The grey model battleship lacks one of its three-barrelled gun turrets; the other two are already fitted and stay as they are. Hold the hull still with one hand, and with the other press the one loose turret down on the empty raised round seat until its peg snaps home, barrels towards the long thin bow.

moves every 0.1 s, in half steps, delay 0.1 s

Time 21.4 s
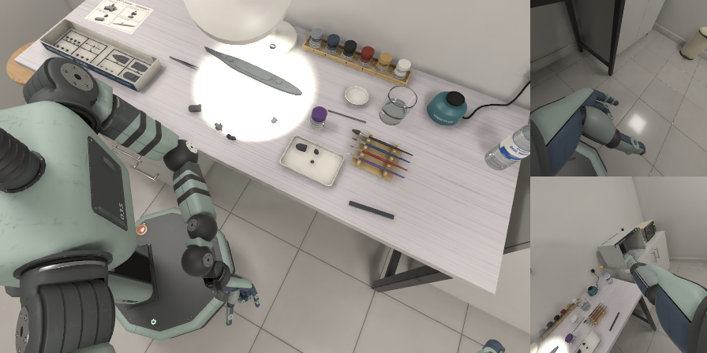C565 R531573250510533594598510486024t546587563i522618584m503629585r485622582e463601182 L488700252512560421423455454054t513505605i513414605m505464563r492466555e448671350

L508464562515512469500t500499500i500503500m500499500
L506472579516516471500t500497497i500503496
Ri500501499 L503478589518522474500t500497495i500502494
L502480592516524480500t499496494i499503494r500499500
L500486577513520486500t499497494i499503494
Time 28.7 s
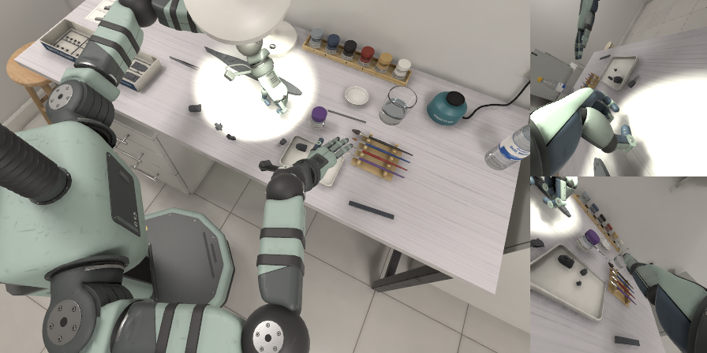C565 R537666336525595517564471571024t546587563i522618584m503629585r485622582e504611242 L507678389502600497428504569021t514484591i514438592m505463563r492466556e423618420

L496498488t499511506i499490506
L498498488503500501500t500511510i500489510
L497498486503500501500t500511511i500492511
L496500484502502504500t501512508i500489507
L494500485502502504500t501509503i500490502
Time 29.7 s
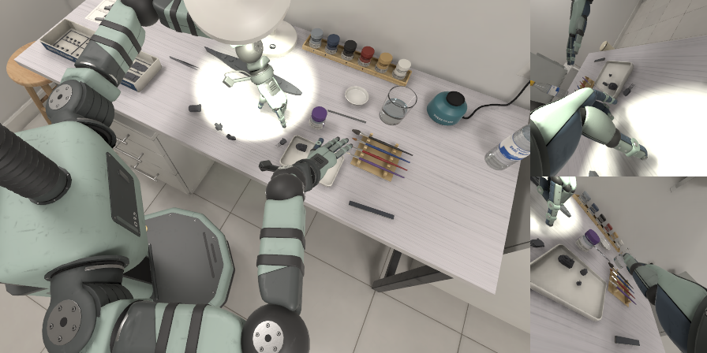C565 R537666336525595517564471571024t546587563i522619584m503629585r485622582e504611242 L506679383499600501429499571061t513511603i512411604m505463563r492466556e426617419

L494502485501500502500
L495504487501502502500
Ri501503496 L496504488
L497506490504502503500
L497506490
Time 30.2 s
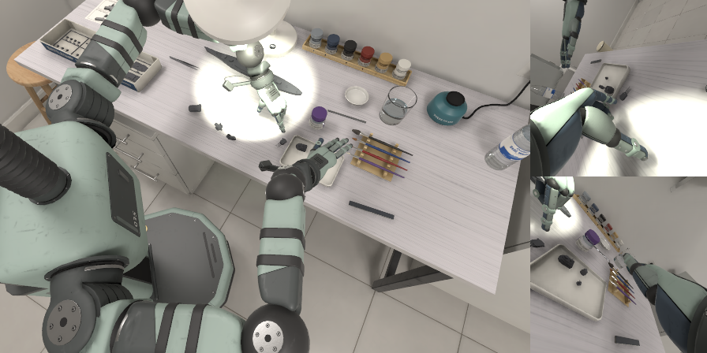C565 R537666336525595517564471571023t546587563i522617586m503629585r485622582e504611242 L505680380497600502430497572061t513511603i512411604m505463563r492466556e428616418

Ri500503496 L498504492
L497504495
L498502496
L499506498
L499512498
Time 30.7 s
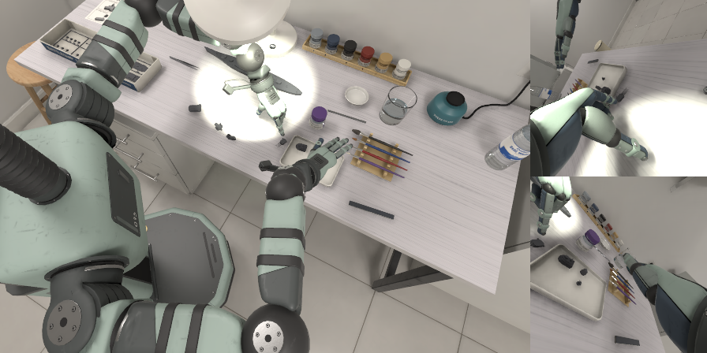C565 R537666336525595517564471571024t546587563i522618585m503629585r485622582e504611242 L505681378497600503431495572061t513511603i512411604m505463563r492466556e428617418

L499512498
L497508499
L492504502501500502500
L487500505
L480498506
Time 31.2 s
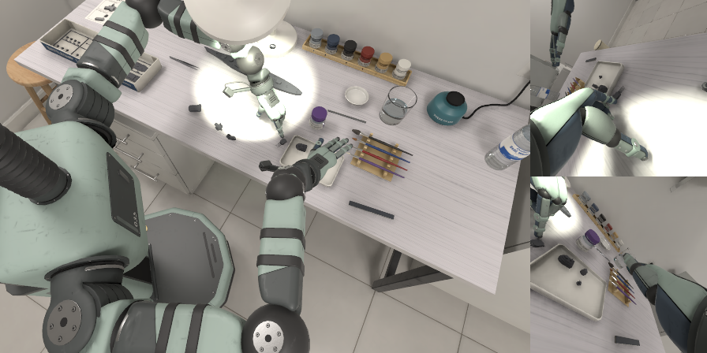C565 R537666336525595517564471571024t546587563i522618585m503629585r485622582e504611242 L504684379496600503431495572061t513511603i512411604m505463563r492466556e428618418

L475498509
L473498512
L474498511
L478498510
L483498507
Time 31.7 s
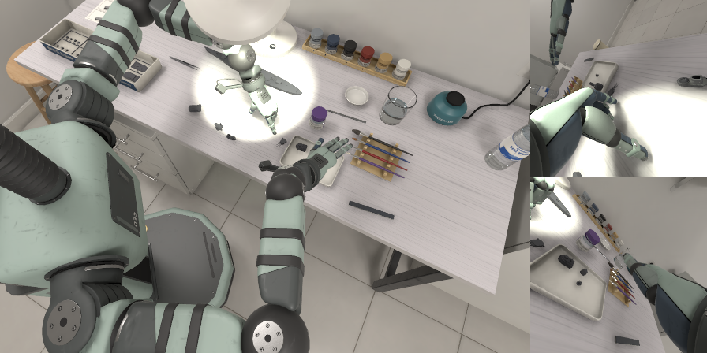C565 R537666336525595517564471571024t546587563i522618584m503629585r485622582e504611242 L498684382496600504431495572061t513511603i512411604m505463563r492466556e421618421

L490496503
L496492497t499498501i500502501
L498486496t499495501i500505501
L499484498t500492501i500508501
L499488498t500490497i500510496
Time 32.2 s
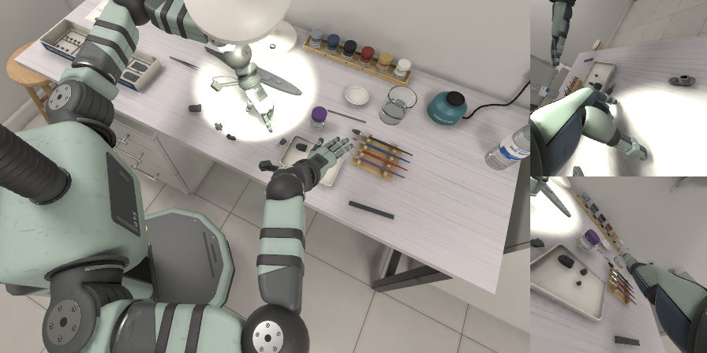C565 R537666336525595517564471571024t546587563i522618584m503629585r485622582e504611242 L496682383496600504431494572057t512508604i512415605m505463563r492466556e420617421

Ri500500499 L501492497499500498500t500490494i500509491
L503492494i500507489
L505490493499500498500t501497495i501506488
Ri500503496 L509488491499500498500i501507493
L512490489498500496500t499505492i501509496
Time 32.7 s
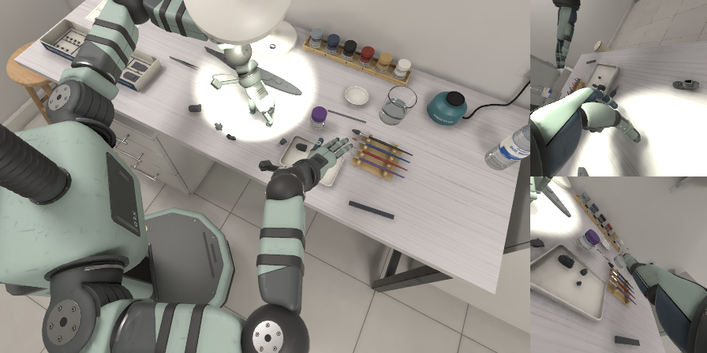C565 R537666336525595516564471571023t546587563i522617586m503629585r485622582e504611242 L497680382497600503431496572033t514491605i513428595m505463563r492466556e420617421

L514492488496500497500t499501488i501510499
L513494486t499496491i500505500
L513494486498500496500t500491493i500504500
L515494485498500496500t501490496
L516496487498500496500t501492499i500501500
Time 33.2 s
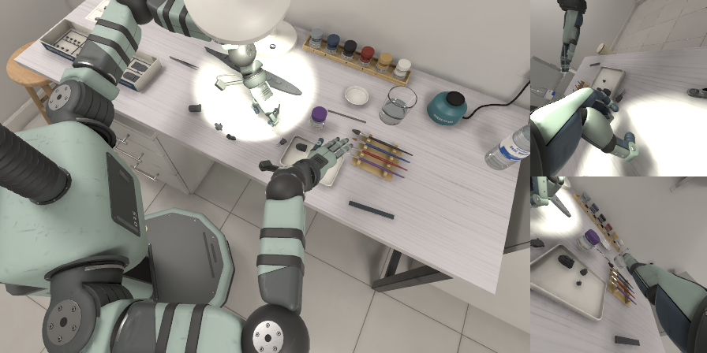C565 R537666336525595517564471571024t546587563i522618585m503629585r485622582e504611242 L501679379499600500431499572025t513489591i514439592m505463563r492466556e423616420

L516496487t500496499i501506498m500500499r500500499
L514498488496500497500t500503500i500501500r500501500
L513496486t500499500
L511498487499500498500t501497500e514508497
L510498490499500498500
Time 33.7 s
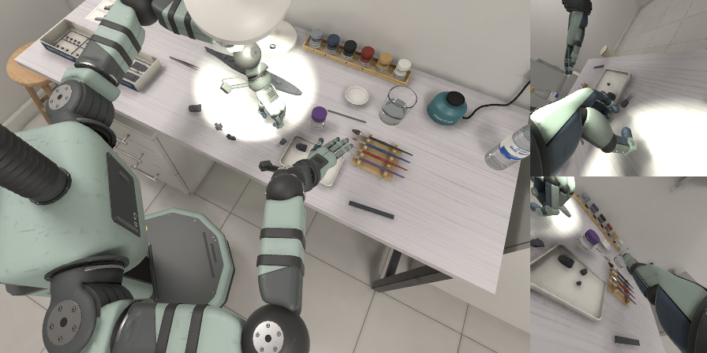C565 R537666336525595516564471571024t546587563i522618585m503629585r485622582e504611242 L506678376501600498431502572020t513484591i514442591m505463562r492467556e427617419

L507500492t500497499i500503499r500499500
L503498494499500498500t500499500i500499500
Li500499500
L499498498
hold
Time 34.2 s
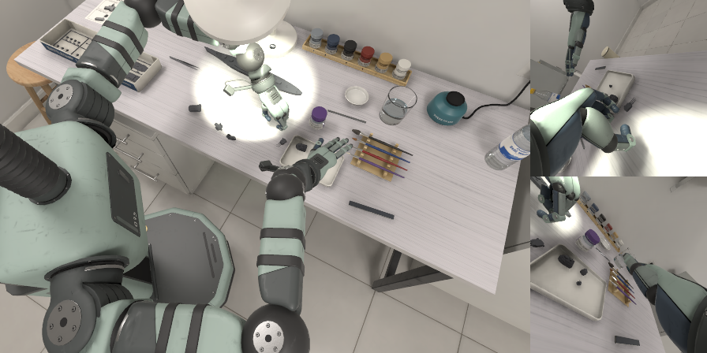C565 R537666336525595517564471571024t546587563i522618584m503629585r485622582e504611242 L507678375502600497431503572016t514480591i514441591m505463562r492466556e427617418

hold
Lt500502500i500498500
L497498499t499505500i499495500
Lt497509500i499492500
L498498501503500501500t499510502i499490502
L498500501t499511506i499489506
L496500502502502504500t501512510i500488510
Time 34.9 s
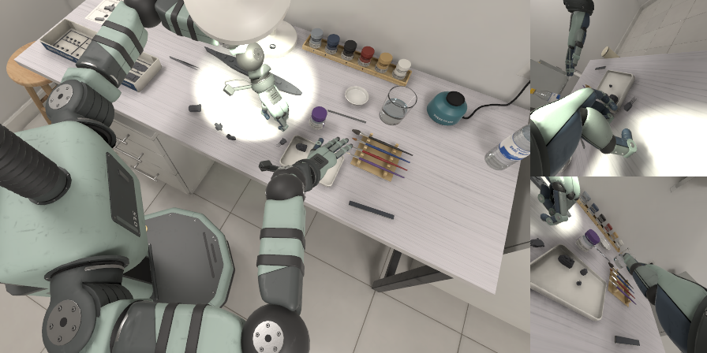C565 R537666336525595517564471571024t546587563i522618584m503629585r485622582e504611242 L507678375502600498431503572030t512490592i513432593m505463562r492466556e428617418

L496502500502502504500t500511511i500488511
L497502499t502512508i500490508
L497504499503500501500t502510503i500493503
Ri501500500 L497504499504502503500t500507500i500494499
L499502498t499505499
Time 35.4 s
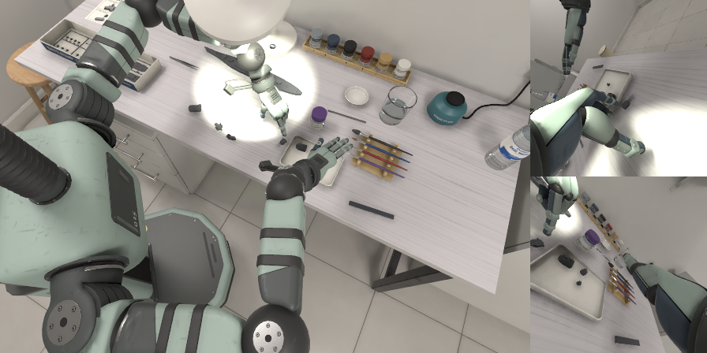C565 R537666336525595517564471571024t546587563i522619584m503629585r485622582e504611242 L506679376500600500431500573056t514507604i512414605m505463562r492466556e429617418

Ri500500499 L499502498503500501500
L499504498504500503500
Ri500500499 L499504498504502503500
Ri500504496 L499504498
L499504498503500501500
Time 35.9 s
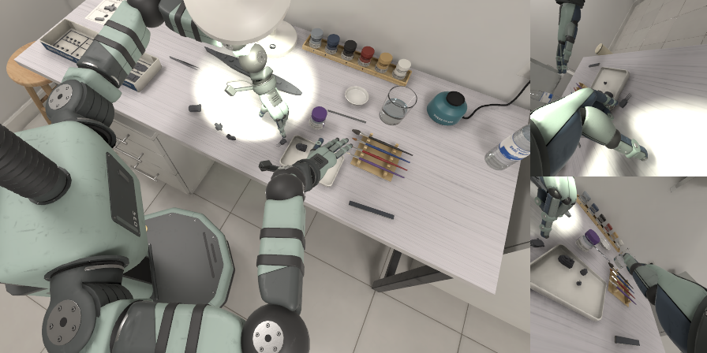C565 R537666336525595517564471571023t546587563i522616587m503629585r485622582e504611242 L507680376498600502433496574060t513511603i512415605m505463562r492466556e430616417

L499504498503500501500
hold
Ri500500499 L497500499501502502500
L497500499
hold
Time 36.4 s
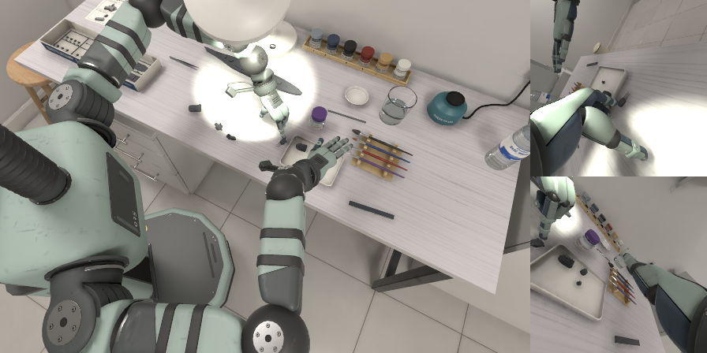C565 R537666336525595517564471571024t546587563i522619584m503629585r485622582e504611242 L506681376496600504433495574060t513511603i512415605m505463562r492466556e431616417

Ri501500500
Ri501503496
hold
Ri500503496
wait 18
Ri500499500
hold
hold
Ri500504495
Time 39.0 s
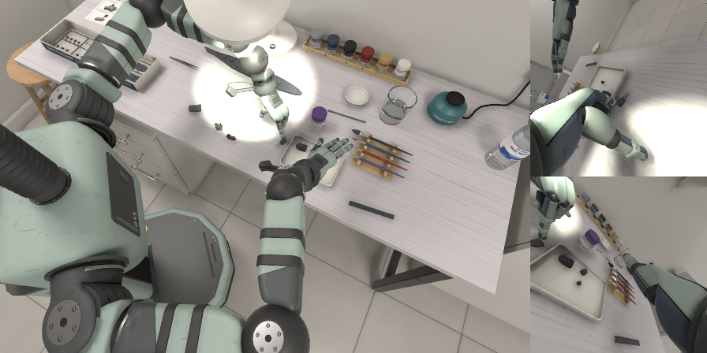C565 R537666336525595517564471571023t546587563i522616587m503629585r485622582e504611242 L506682376496600504433495574060t513511603i512415605m505463562r492466556e431616417

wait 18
Ri501500500
hold
hold
Ri500500499
hold
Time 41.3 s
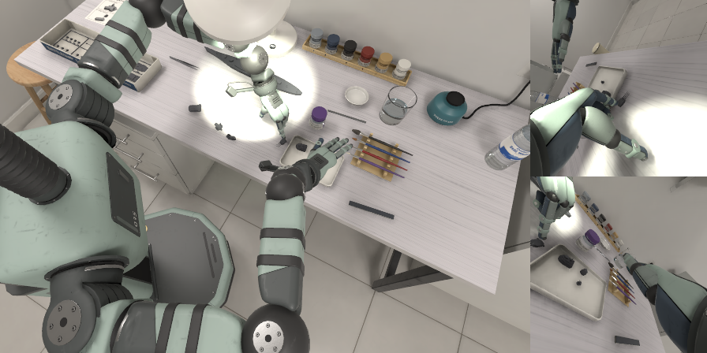C565 R537666336525595517564471571024t546587563i523617585m503629585r485622582e504611242 L506682376496600504433495574060t513511603i512415605m505463562r492466556e431616417

hold
Ri500504495
L500500496499500498500
L501504488494498494500
L499508485494498492500
L497508490495500496500
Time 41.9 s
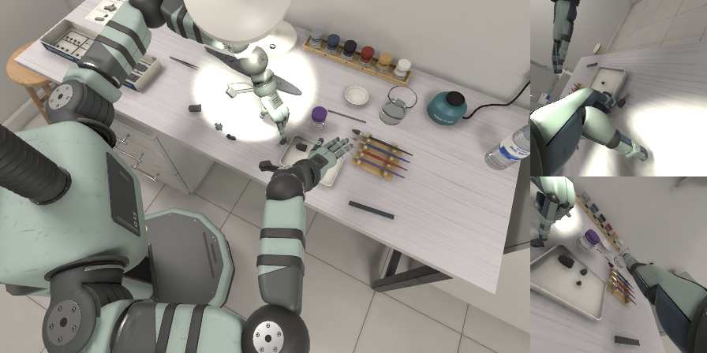C565 R537666336525595517564471571024t546587563i522618585m503629585r485622582e504611242 L507682375499600501433498574060t513511603i512414605m505463562r492466556e430618417

L498506496
L499506498
L497506499
L494502501
L488500504
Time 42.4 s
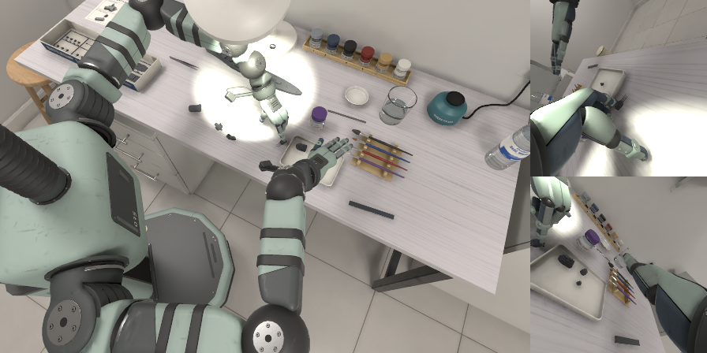C565 R537666336525595517564471571024t546587563i522618585m503629585r485622582e504611242 L507684374500600500433500574060t513511603i512414605m505463562r492466556e429619418

L481500508
L476500511i501496498
L474500511i501495498
L476500511
L476498511i500495498
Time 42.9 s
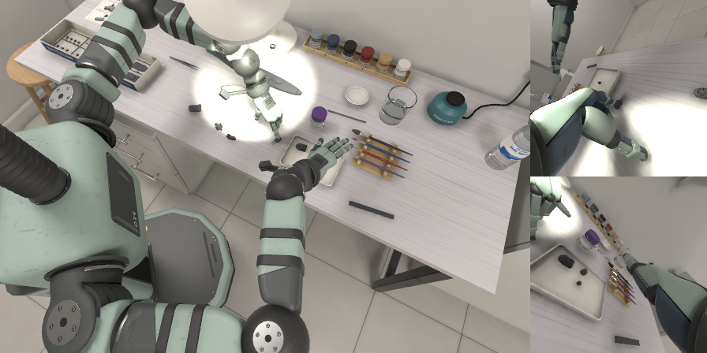C565 R537666336525595517564471571024t546587563i522618584m503629585r485622582e504611242 L501684377500600500433500574061t513511603i513412604m505463562r492466556e424619420

L478498510
L483498507
L488498504i500499499
L494494501i500501500
L497490499t500493501i500503501
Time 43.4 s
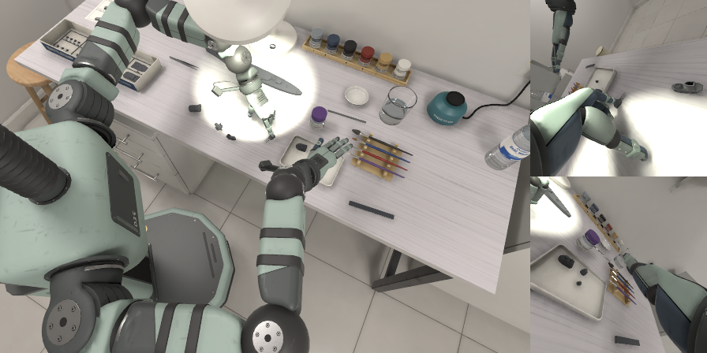C565 R537666336525595517564471571024t546587563i522618584m503629585r485622582e504611242 L497684379500600500433500574061t513511603i513411604m505463562r492466556e420619421

Ri500499500 L499486498t500490499i500505501
L501486497t500487494i500507498
L500488496t500488489i500508493
Ri500504495 L502492495t500489488i500508489
L503492494t500489491i499507487
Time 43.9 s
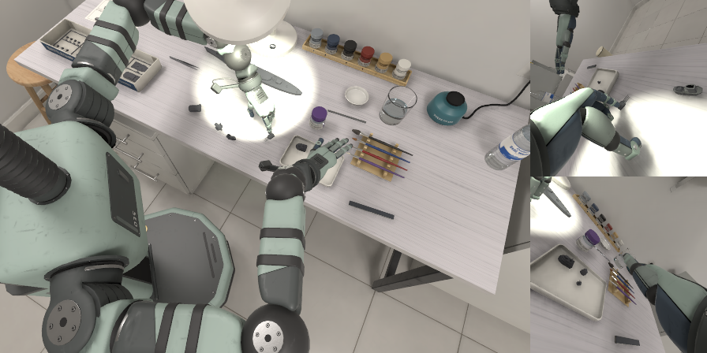C565 R537666336525595517564471571023t546587563i522616587m503629585r485622582e504611242 L497682379500600500433500574039t513495597i513424602m505463562r492466556e420618421

L508490494499500498500t501489496i500508492
L511490492t501490498i501510495
L514492488t500495500i501510499
L516494487499500498500t500498500i501505500
L516496487497500499500i501504500
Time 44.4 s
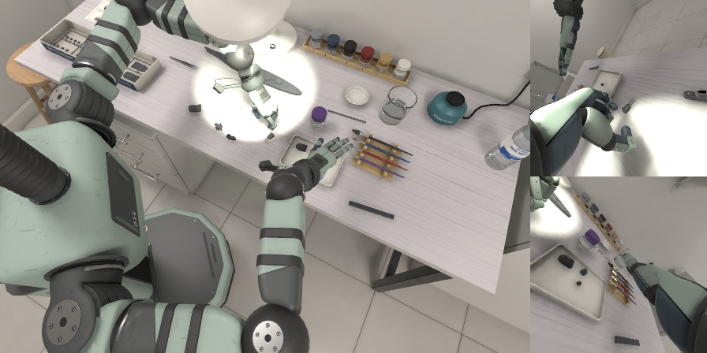C565 R537666336525595516564471571024t546587563i522618585m503629585r485622582e504611242 L500680377501600499433501574019t514482591i514438592m505463562r492466556e423617420

L516498487i500502500
L516498487
L516500487499500498500t500501499i500502499
L514500488t500497499i501505499m500500499r500500499
L513500491t500498500i500501500m500500501r500501500
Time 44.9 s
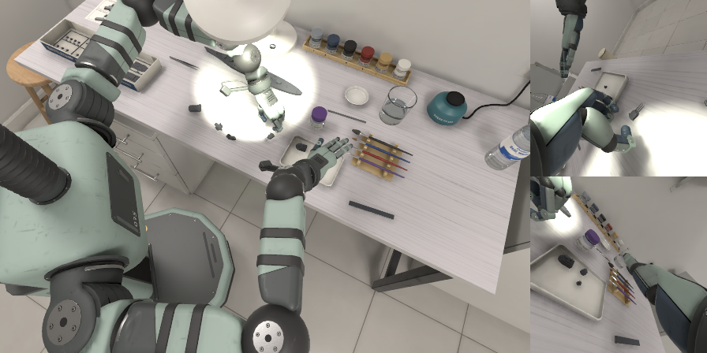C565 R537666336525595517564471571024t546587563i522618584m503629585r485622582e504611242 L505680374501600498433503574018t514482590i514441591m505463562r492466556e427617418

L511500492t500497500i500502500m500501500r500500499
L507500492499500498500t500500501i499498501m500500501r500500501
Li500498500
L499498498t500501500
Li500499500
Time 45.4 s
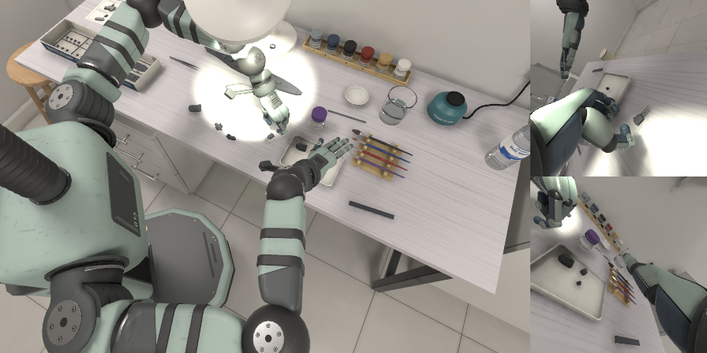C565 R537666336525595517564471571024t546587563i522618584m503629585r485622582e504611242 L507680373502600497433504574016t514480591i514441591m505464562r492466556e429617418

Lr500500499
Ri501500500
L498502496e504508500
L493508495500502500500e503512501
Ri500500499 L489518492
L488528491502504499500
L488532491
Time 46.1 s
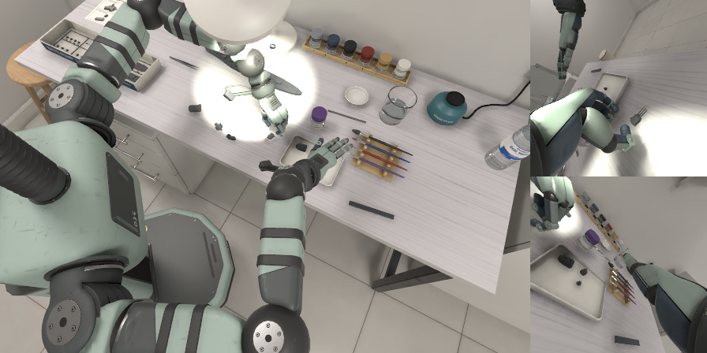C565 R537666336525595517564471571023t546587563i523617586m503629585r485622582e504611242 L506683372502600497434504575016t514480590i514441592m505463563r492466555e429620418

Ri500504495 L493526495
L496516497
L499508498
L499504498
L499502498
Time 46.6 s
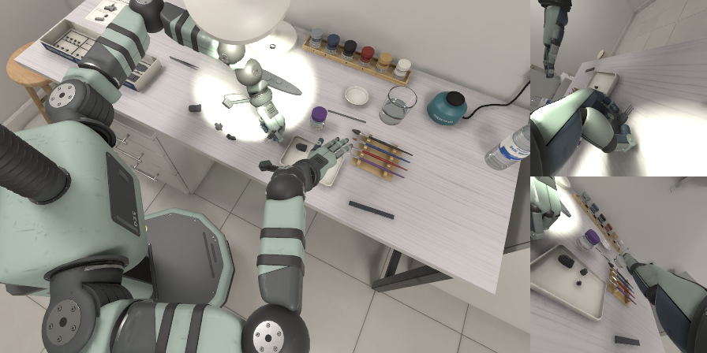C565 R537666336525595517564471571024t546587563i522618585m503629585r485622582e504611242 L505688371503600498435504576016t514480590i514441592m505463563r492466555e429621419

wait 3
Lt500499500i500502500
Lt501495500i501505500
hold
Li501505500
Li500505500
Li500505500
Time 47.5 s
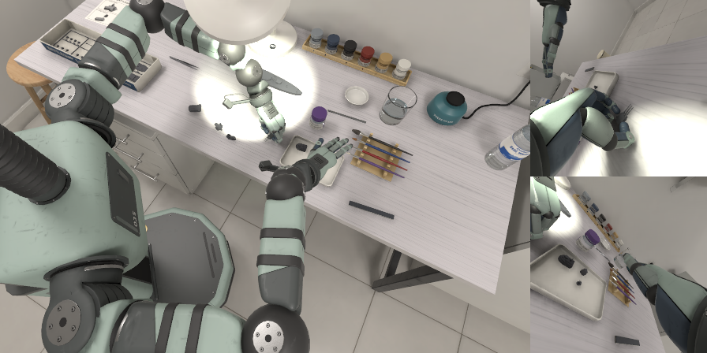C565 R537666336525595517564471571024t546587563i522618584m503629585r485622582e504611242 L505688371503600498435503576009t514476590i515446591m505463563r492466555e429621418

Lt500498500i500505500
Lt500497500i501505500
Li501505500
Lt500501500i500501500
Lt500497499i500503498m500500498r500500499
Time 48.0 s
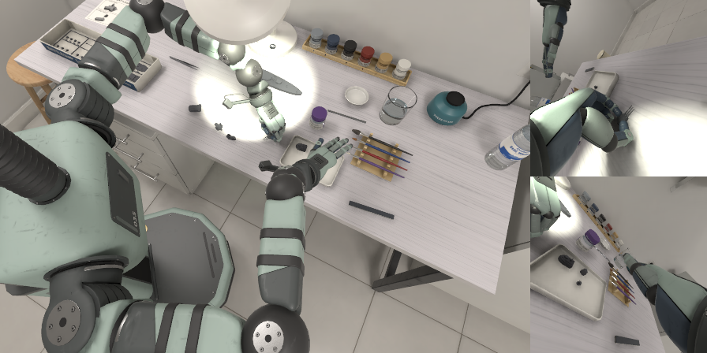C565 R537666336525595517564471571024t546587563i522618584m503629585r485622582e504611242 L505688371503600498435504576005t515475591i516451592m505463563r492466555e429621418

Lt500496498m500500497r500500497
Lt501495498i501504498
Ri500500499 Lm500500497
Li501505498m500500497r500500498
Lr500500498
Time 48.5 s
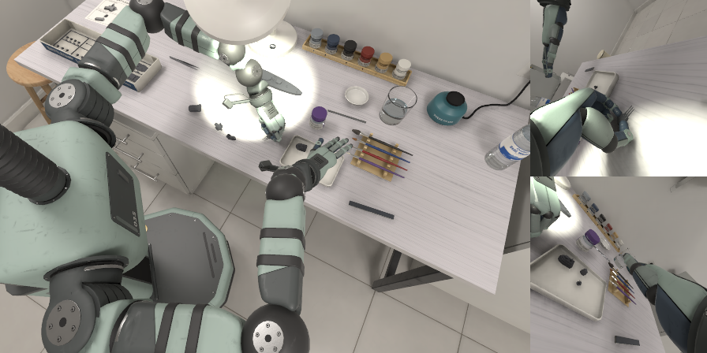C565 R537666336525595517564471571024t546587563i522618585m503629585r485622582e504611242 L505688371503600498435504576005t515474590i516451592m505463559r492466552e429621418

Ri500503496
L499498498m500500497r500500498
L499496498
L499492498
L499486498t500495498m500499498r500499498
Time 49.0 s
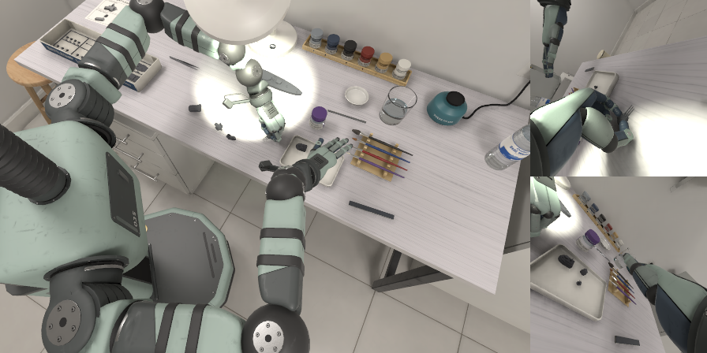C565 R537666336525595517564471571024t546587563i522618585m503629585r485622582e504611242 L505688371502600498435503576005t515474590i515451592m505463555r492466550e429621418

R497498499 L497482499
R494498506 L496480502500504500500
R490498515500498500500 L494478510500510500500
R482498526501494502500 L486474525501518502500
R475498538501492502500 L478468544503526501500
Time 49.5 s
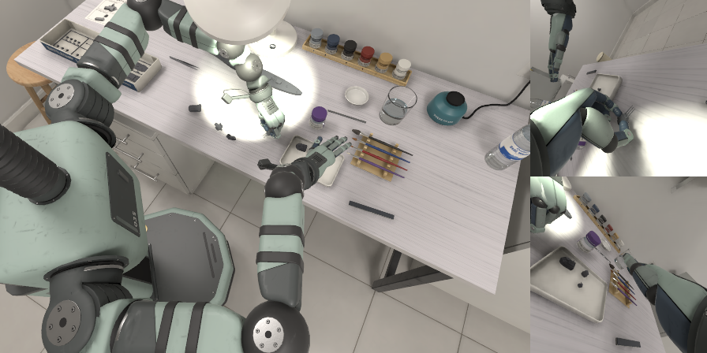C565 R535666338525595517563471572024t546587563i522618585m503629585r485622582e504611245 L504683373502600498439503579005t515474590i515451592m505462553r492465548e427618419

R467498552502490504500 L472470558503532501500
R462500561502490504500e501508552 L468474567503534501500
R463504566502488504500e499510557 L465482574501536502500
R464508567502488504500e497512558 L465486574501538502500
R466510568502488504500e495514557 L465490574503538501500
